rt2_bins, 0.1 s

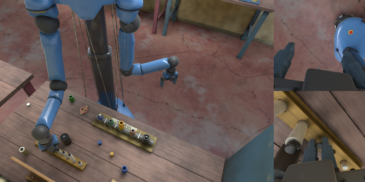R 556 -250 42, 0 0 -100, 47 -88 0, 12. L 105 500 80, 0 0 -100, 26 -97 0, 94. Base. Camera 986 176 1135, -61 7 -79, 7 100 3

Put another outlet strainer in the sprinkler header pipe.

0 128 128 139 128 128 128 232 128 128 128 128 128 128 0 128 128 128
